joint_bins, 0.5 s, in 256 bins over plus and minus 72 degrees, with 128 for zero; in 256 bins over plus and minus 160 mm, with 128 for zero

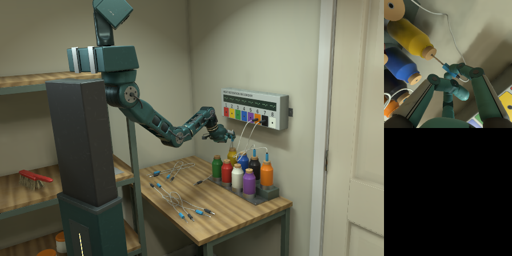R joints 4 42 69 -3 -89 8, 755 -70 246, 86 -19 -48, 46 -10 88, 19, tips 0 29 106, 11 6 151, -11 6 151. Torso joints 755. Base. Camera -727 -948 755, 77 59 -25, 60 -80 -5

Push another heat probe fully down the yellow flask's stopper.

128 127 124 128 132 128 31 128 128 128 128 128 128 128 128 128 128 128 128 128
